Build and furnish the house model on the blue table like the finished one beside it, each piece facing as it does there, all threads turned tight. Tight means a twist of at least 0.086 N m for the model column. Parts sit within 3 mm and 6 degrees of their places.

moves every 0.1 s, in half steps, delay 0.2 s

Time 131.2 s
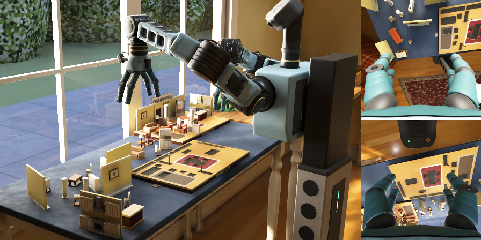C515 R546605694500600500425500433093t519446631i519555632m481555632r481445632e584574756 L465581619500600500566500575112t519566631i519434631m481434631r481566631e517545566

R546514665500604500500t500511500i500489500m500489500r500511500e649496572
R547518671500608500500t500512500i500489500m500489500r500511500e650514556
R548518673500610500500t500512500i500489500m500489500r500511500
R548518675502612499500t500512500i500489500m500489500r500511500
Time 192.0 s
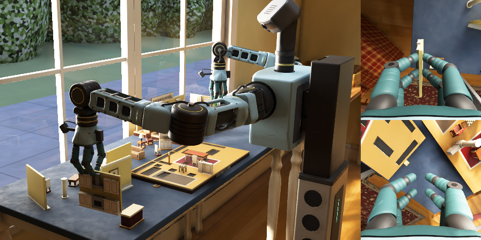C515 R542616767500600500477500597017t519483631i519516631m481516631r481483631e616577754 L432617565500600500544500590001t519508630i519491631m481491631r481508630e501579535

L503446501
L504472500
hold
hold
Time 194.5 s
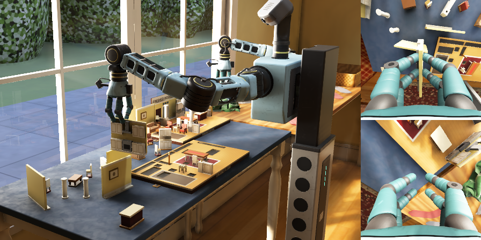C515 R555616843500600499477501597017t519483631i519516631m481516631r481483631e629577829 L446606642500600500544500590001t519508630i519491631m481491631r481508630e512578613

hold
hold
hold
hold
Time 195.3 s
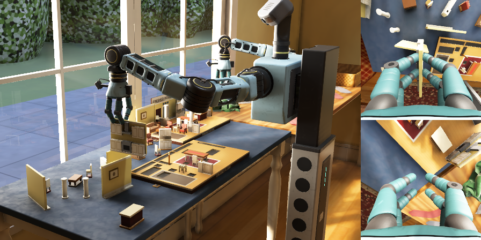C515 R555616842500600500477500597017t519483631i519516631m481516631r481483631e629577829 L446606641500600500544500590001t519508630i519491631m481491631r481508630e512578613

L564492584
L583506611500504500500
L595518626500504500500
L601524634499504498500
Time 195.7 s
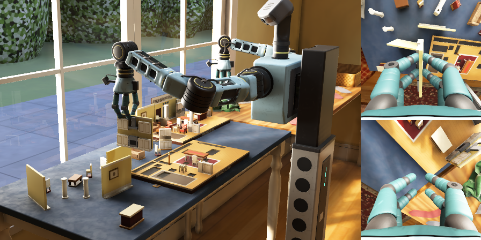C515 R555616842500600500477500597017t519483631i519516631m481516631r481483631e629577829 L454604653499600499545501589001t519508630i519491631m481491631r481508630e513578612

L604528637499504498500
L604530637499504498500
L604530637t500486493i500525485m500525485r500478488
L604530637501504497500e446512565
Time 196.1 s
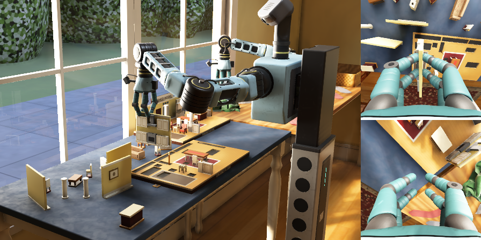C515 R555616842500600500477500597017t519483631i519516631m481516631r481483631e629577829 L470609675499600498547502588001t519508630i519491631m481491631r481508630e510579615

L604530637501504497500
L605528639502504499500
L605528639500504500500
L605528639500504500500e445502627
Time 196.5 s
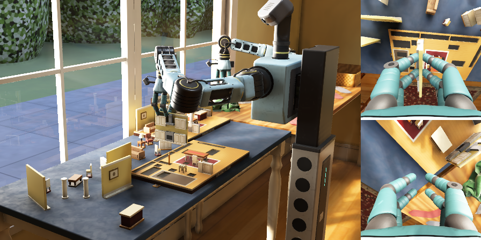C515 R555616842500600500477500597017t519483631i519516631m481516631r481483631e629577829 L487614698499600498549503587001t519508630i519491631m481491631r481508631e501582627

L605530639499504498500e454484633
L604530637500504500500e465476643
L604530637502504499500e479484653
L604532635502504499500
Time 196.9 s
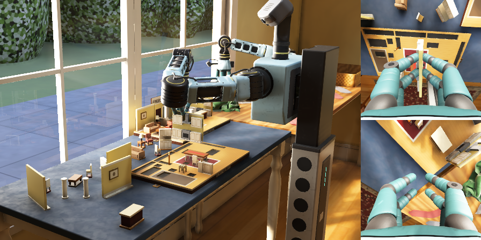C515 R555616843500600500477500597017t519483631i519516631m481516631r481483631e629577829 L503619721498600496551504586001t519508630i519491631m481491631r481508631e492581649

L601532634502504499500
L594534622502504499500
L584538607502504499500
L563544578
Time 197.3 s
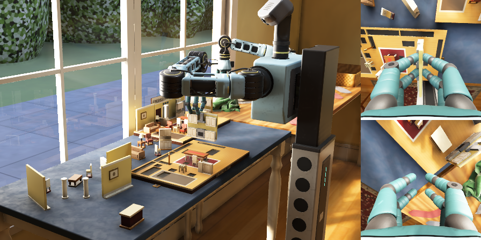C515 R555616843500600500477500597017t519483631i519516631m481516631r481483631e629577829 L520625743498600496553504585001t519508630i519491631m481491631r481508631e492581675

L542546552
L521540526
L508530510
L503518501
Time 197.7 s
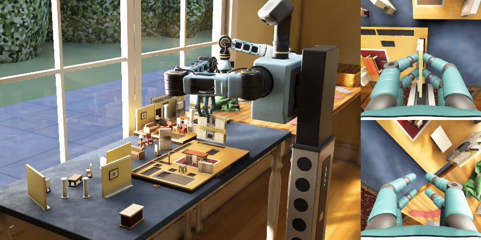C515 R555616843500600500477500597017t519483631i519516631m481516631r481483631e629577829 L528632754498600496554504584001t519508630i519491631m481491631r481508631e496584687

L502510499
L501504497500500500500
L501502497
hold
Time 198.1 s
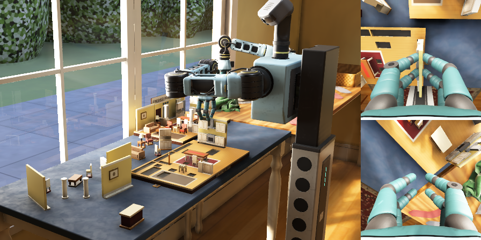C515 R555616843500600500477500597017t519483631i519516631m481516631r481483631e629577829 L528635755498600497554504584001t519508630i519491631m481491631r481508631e496585688

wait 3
Li500526484m500525484
L500498496
hold
hold
L500498496
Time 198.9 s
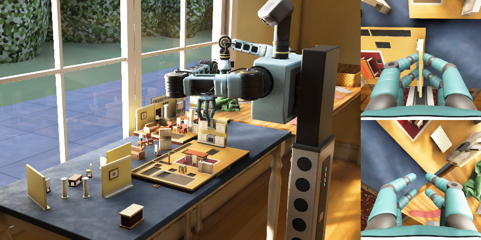C515 R555616843500600500477500597017t519483631i519516631m481516631r481483631e629577829 L528635755498600496554504584001t519508630i519491631m481491631r481508631e496585687

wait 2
L500500494
L500502494498500501500
L500504494
hold
L500502496
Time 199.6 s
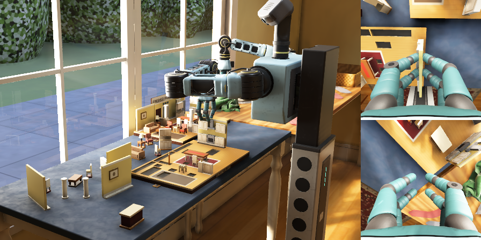C515 R555616843500600500477500597017t519483631i519516631m481516631r481483631e629577829 L528635754498600496554504584001t519508630i519491631m481491631r481508631e496585687

L500502496
L500504496
L501504497
hold
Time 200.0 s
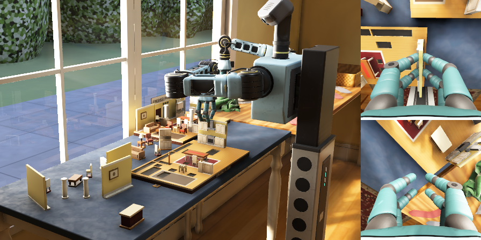C515 R555616843500600500477500597017t519483631i519516631m481516631r481483631e629577829 L528636754498600496554505584001t519508630i519491631m481491631r481508631e496585687

hold
hold
hold
L501502497
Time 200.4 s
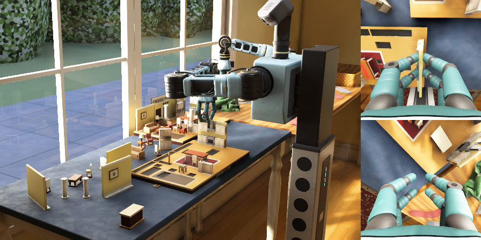C515 R555616843500600500477500597017t519483631i519516631m481516631r481483631e629577829 L528637754498600496554505584001t519508630i519491631m481491631r481508631e496586687

L501504497t500489495i500520489m500520489r500483491
Lt500496499i500507497m500507497r500494498
L501502497t500501500i500499500m500499500r500501500
Lt500503500i500497500m500497500r500503500
Lt500504500i500496500m500496500r500504500
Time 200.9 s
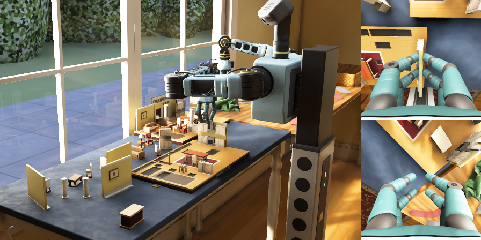C515 R555616843500600500477500597017t519483631i519516631m481516631r481483631e629577829 L528637754498600496554505584003t519509631i519490631m481490631r481509631e496586687

hold
hold
hold
L499496496t500501500i500499500m500499500r500501500
L499482496r500501500
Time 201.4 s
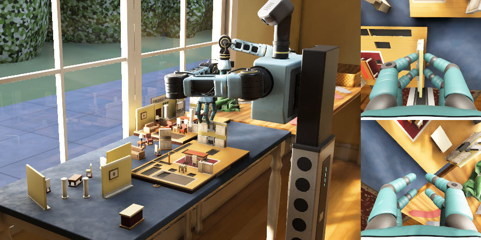C515 R555616843500600500477500597017t519483631i519516631m481516631r481483631e629577829 L528637754498600496554505584011t519513631i519486631m481486631r481513631e496586687

L497464497
L478454494502490499500r500501500
L451454490502478499500
L407472483503456501500
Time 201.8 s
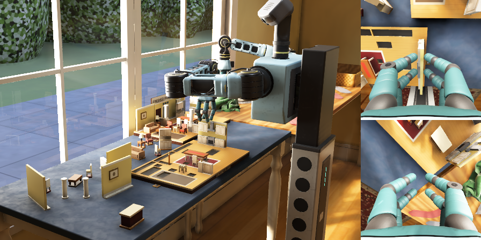C515 R555616843500600500477500597017t519483631i519516631m481516631r481483631e629577829 L527633754498600496553504584012t519514631i519486631m481486631r481514631e496584687

L371492478504440500500t500506500i500494500m500494500r500506500
L345512474504428500500
L338522472504424500500t500506500i500494500
L351530473504430500500m500497500r500503500
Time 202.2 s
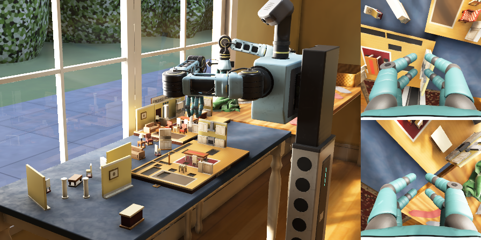C515 R555616843500600500477500597017t519483631i519516631m481516631r481483631e629577829 L509630751500600498526502596020t519518631i519482631m481482631r481518631e493583678

L374534477503440503500t500501500
L413538483503460503500
L448536488501476502500
L476526494501488502500
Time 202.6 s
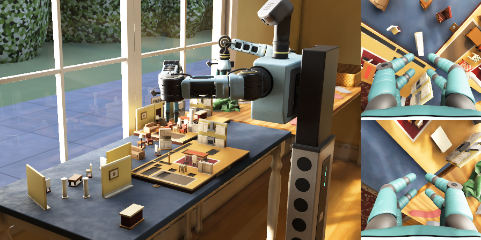C515 R555616843500600500477500597017t519483631i519516631m481516631r481483631e629577829 L487636747501600499491501600025t519521631i519479631m481480631r481521631e492585671

L492514497
hold
hold
hold
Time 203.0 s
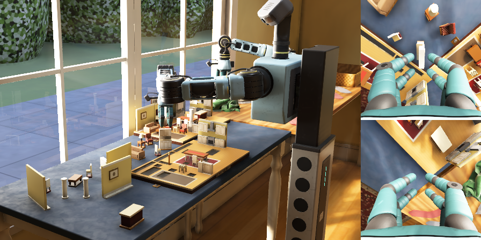C515 R555616843500600500477500597017t519483631i519516631m481516631r481483631e629577829 L484639747500600500486500599026t519521631i519479631m481480631r481521631e492586671

L499518498
L499536498
L499546498
L499542498
L502526499
